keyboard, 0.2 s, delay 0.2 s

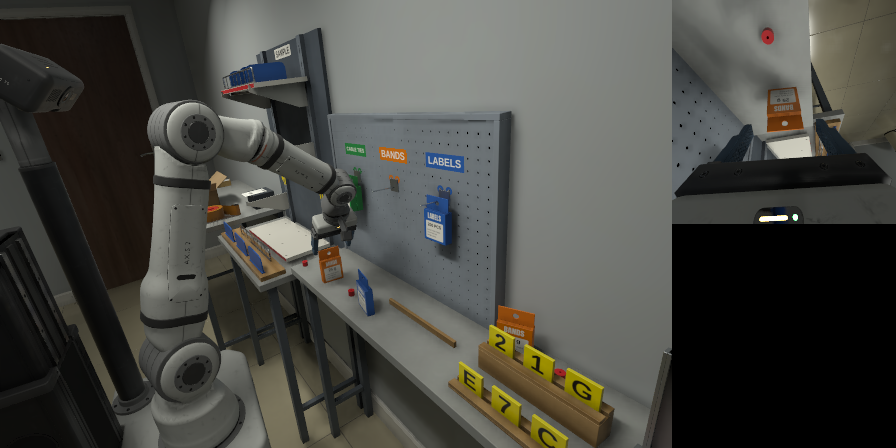R -67 418 947, -19 86 46, -93 -1 -37, 90. Base. Camera 543, -5 35 94, 99 13 0

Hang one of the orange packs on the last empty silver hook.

> a4 f17 w8 q1 x4
